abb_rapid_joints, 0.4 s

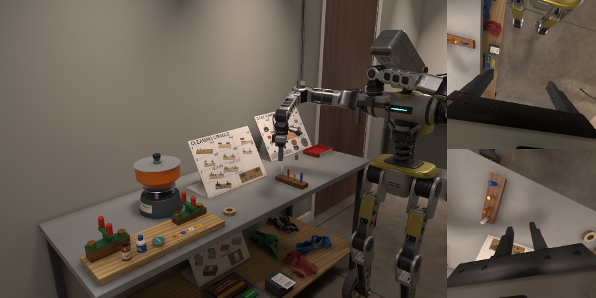R joints 107 75 -118 100 92 -78 79, 411 -413 181, 0 0 -100, 82 57 0, 33. L joints 116 8 -79 106 -61 96 -78, 277 -37 391, 0 0 -100, 0 100 0, 110. Torso joints 476. Base. Camera 1720 638 773, -63 -71 -31, -74 67 -3
T_ROB_R: MoveAbsJ [107.3,75.0,-118.1,99.7,92.2,-78.0,78.6], vmax, fine, tool0;
T_ROB_R: g_MoveTo 33.1;
T_ROB_L: MoveAbsJ [115.7,8.5,-79.4,106.1,-61.4,95.6,-78.4], vmax, fine, tool0;
T_ROB_L: g_MoveTo 110.0;
Set_torso [475.7];
Set_base [0.0,0.0,0.0];

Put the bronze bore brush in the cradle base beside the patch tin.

T_ROB_R: MoveAbsJ [105.1,87.8,-118.7,109.8,85.8,-77.0,84.1], vmax, fine, tool0;
Set_base [-0.3,0.0,0.0];
